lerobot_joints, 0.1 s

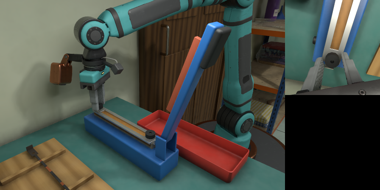R joints 11 8 98 0 74 42, 721 -126 107, 0 0 -100, 80 60 0, 34. Camera 990 464 442, -54 -72 -43, -80 61 0
{"j1.pos": 10.9, "j2.pos": 8.2, "j3.pos": 97.9, "j4.pos": 0.2, "j5.pos": 73.7, "j6.pos": 42.4, "grip.pos": 31}

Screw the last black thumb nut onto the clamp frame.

{"j1.pos": 10.9, "j2.pos": 8.3, "j3.pos": 97.8, "j4.pos": 0.1, "j5.pos": 73.8, "j6.pos": 6.6, "grip.pos": 31}
